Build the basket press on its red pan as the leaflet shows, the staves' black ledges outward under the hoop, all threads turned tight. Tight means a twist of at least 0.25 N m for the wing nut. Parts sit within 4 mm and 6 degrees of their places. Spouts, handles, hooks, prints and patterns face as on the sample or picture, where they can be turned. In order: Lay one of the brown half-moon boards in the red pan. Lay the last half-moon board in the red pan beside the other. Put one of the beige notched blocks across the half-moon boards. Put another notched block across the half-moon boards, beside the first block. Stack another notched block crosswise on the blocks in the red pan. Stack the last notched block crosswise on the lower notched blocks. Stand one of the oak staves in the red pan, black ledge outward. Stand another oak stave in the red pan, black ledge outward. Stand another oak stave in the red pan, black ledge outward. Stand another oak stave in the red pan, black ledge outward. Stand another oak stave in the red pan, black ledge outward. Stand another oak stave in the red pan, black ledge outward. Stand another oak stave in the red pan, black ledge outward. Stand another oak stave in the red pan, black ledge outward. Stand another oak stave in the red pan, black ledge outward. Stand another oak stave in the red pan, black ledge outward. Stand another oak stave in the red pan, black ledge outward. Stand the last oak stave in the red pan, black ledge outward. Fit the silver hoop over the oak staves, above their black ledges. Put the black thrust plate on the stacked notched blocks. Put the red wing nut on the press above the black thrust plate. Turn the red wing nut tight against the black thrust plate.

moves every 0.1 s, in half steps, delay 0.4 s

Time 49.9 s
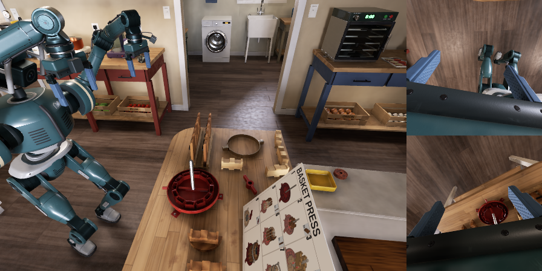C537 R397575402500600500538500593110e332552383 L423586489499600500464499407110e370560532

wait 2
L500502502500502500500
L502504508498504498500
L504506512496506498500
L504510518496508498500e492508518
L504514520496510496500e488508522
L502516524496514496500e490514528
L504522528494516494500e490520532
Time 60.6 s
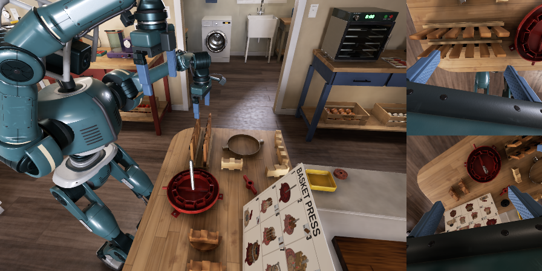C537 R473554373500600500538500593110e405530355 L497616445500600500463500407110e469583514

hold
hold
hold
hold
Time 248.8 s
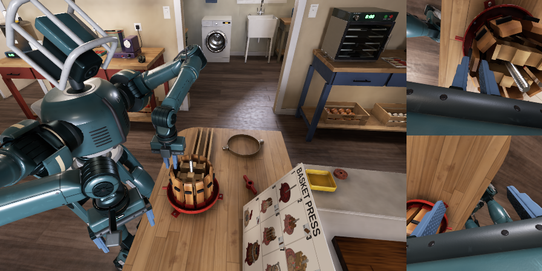C537 R449629315500600500417500445105e381570284 L466639385500600500599500490019e488562453

L551500563502458499500e497498571
L564512575500442500500e494504580
L572524585500428500500e492512587
L575532590500420500500e490520588
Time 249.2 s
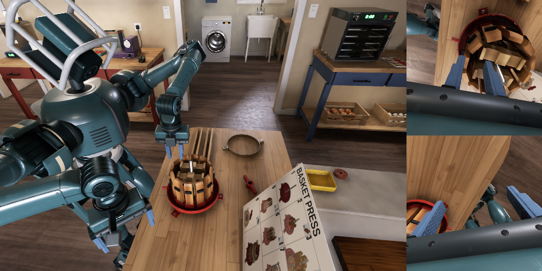C537 R449629315500600500417500445105e381570284 L471631391500600500600500498037e487560461

L578538592502416499500e486524583
L578544592502416499500
L578546592502416499500e489550573
L575550590502416499500e492568570
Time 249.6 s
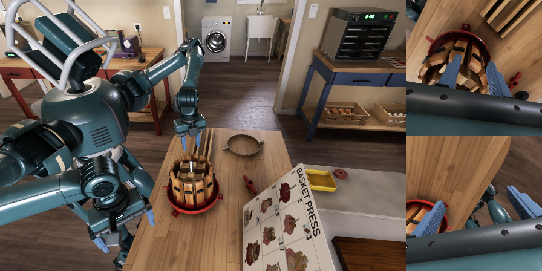C537 R449629315500600500417500445105e381570284 L486635408499600500589501545044e486561479

L575556590502414499500e489560559
L572560585501420497500e487558549
L565564577501432497500e491554535
L556566565502448499500
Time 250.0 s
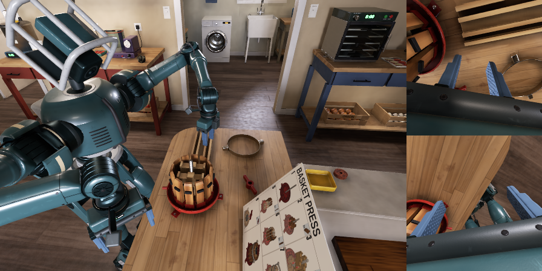C537 R449629315500600500417500445105e381570284 L503645428499600500544501590044e483569496

L542566549502468499500
L528562533502484499500e503532503
L514546516499494498500e501528504
L504528505e501516502
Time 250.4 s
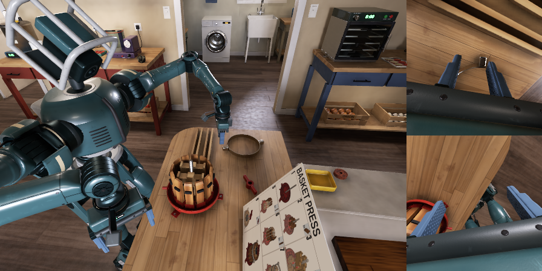C537 R449629315500600500417500445105e381570284 L518658446499600500489500599044e481582508

Le500504500
L502502499
hold
hold
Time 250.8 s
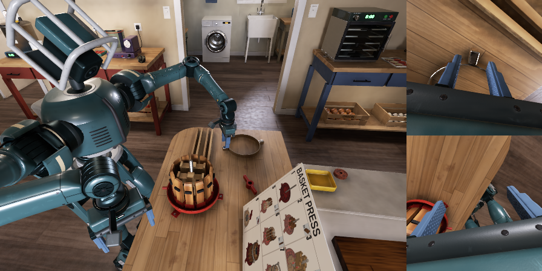C537 R449629315500600500417500445105e381570284 L524670453500600500477500597044e481589509

L497506499
L497514497
L497524499
L500530500
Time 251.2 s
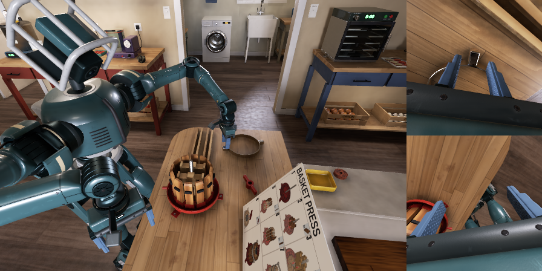C537 R449629315500600500417500445105e381570284 L524671453500600500478500597044e481589509

L500526500
L500516500
L500508500
hold
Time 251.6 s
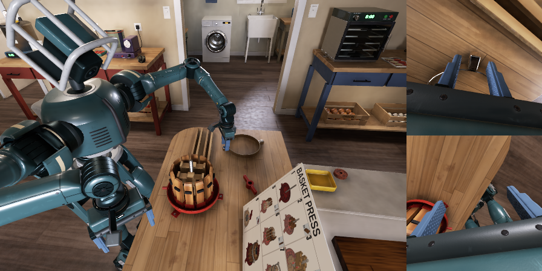C537 R449629315500600500417500445105e381570284 L523675452500600500478500597044e482590508

hold
L500500500500500500463
hold
hold
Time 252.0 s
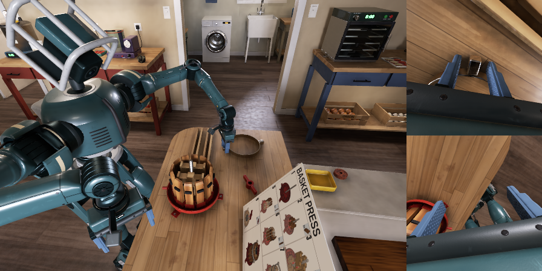C537 R449629315500600500417500445105e381570284 L524678452500600500478500597044e482592507

hold
hold
hold
hold
hold
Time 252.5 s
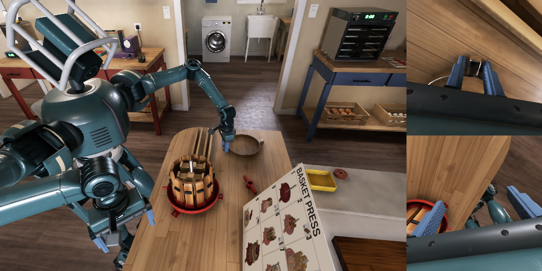C537 R449629315500600500417500445105e381570284 L524678452500600500478500597025e482592507

L500488500
L499472498
L496452493500504500500
L489438487502512499500
L483426476501530497500
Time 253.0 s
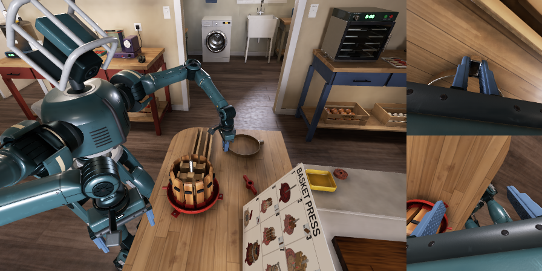C537 R449629315500600500417500445105e381570284 L523678452500600500478500597018e482592507

L476418468499548498500
L470412462499566498500
L465408455499580498500e501464489
L464406451500586500500e503458484
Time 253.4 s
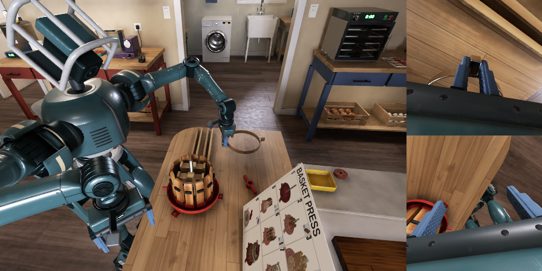C537 R449629315500600500417500445105e381570284 L522667450499600500485500599018e481589509

L462406452500588500500
L459410449499586498500
L455414443499586498500
L450428435499588498500
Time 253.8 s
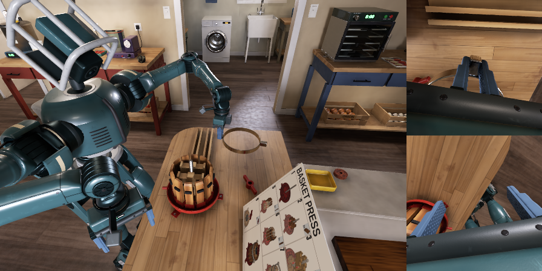C537 R449629315500600500417500445105e381570284 L514647441499600500538500592018e480583508

L444448430497584499500e515468451
L443480427498576501500e518476447
L446510430498562501500e522490446
L452538440498542501500e521504450
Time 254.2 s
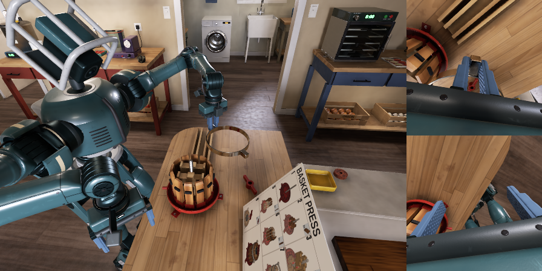C537 R449629315500600500417500445105e381570284 L505628429500600501588500548018e482575502

L462548452496524499500e518510460
L474540469
L485524482
L493512492498500501500
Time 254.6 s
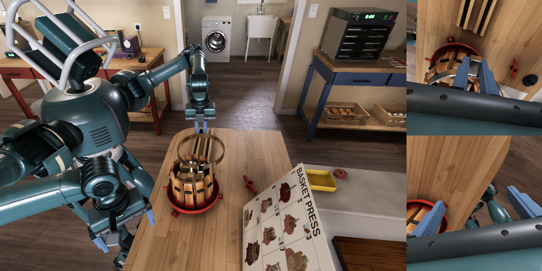C537 R449629315500600500417500445105e381570284 L492626414501600502600499496018e487570490

L499504498
hold
hold
hold
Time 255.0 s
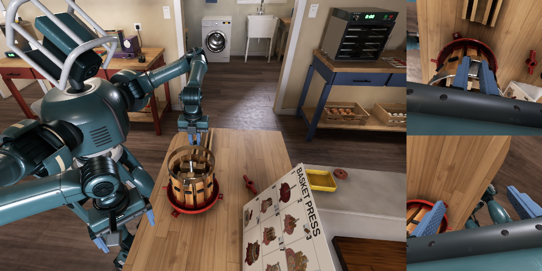C537 R449629315500600500417500445105e381570284 L487634408501600501599499489018e490572483

L499502498496500501500
L499504498
L498506501496498501500
L497506499
L499506498
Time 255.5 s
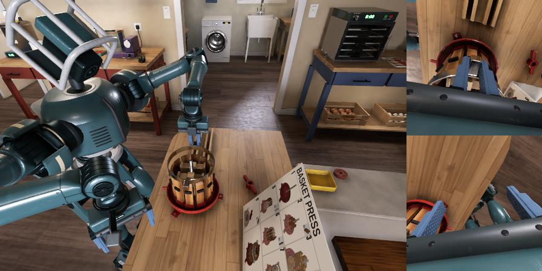C537 R449629315500600500417500445105e381570284 L487635408501600501599499489018e490572482

L499506498496500501500
L500508500
L500508500
L499510498
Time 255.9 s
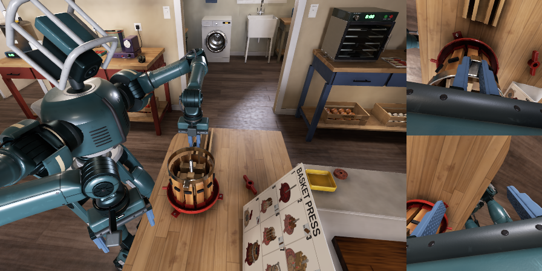C537 R449629315500600500417500445105e381570284 L487636408500600499600500490018e490573483

L499510498
L500508500
L500508500
L500508500
